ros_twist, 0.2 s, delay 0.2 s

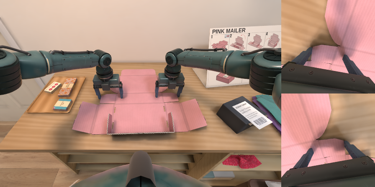R 586 -137 18, 0 0 -100, 3 -100 0, 101. L 576 152 17, -1 -1 -100, 4 -100 1, 101. Base. Head 0 45. Camera 111 0 497, 71 0 -70, 0 -100 0

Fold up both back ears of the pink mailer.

right_twist: {linear: {x: -0.002, y: 0.032, z: 0.078}, angular: {x: 0.09, y: 0.00, z: 0.01}}
right_gripper: {position: 0.100}
left_twist: {linear: {x: 0.002, y: -0.031, z: 0.077}, angular: {x: -0.11, y: 0.01, z: 0.00}}
left_gripper: {position: 0.100}
cmd_vel: {linear: {x: 0.000, y: 0.000}, angular: {z: 0.00}}
head: {pan: 0.00, tilt: 0.00}
